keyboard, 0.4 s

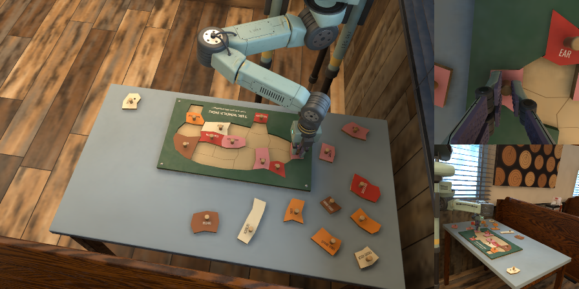R 286 1030 594, 0 100 0, -100 0 -3, 12. Base. Camera 1069, 0 86 51, 100 0 0

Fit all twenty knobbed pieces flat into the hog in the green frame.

> z10
